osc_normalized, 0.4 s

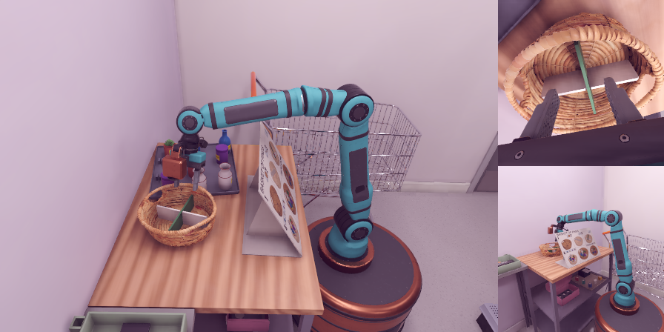R 606 471 982, -5 31 -95, -98 -17 0, 57. Base. Camera 49 1182 1692, 34 -74 -58, -90 -43 3

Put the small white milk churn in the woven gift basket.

[0.135, -0.555, 0.086, -0.006, -0.014, -0.014, -0.39, 0.000, 0.000, 0.000]
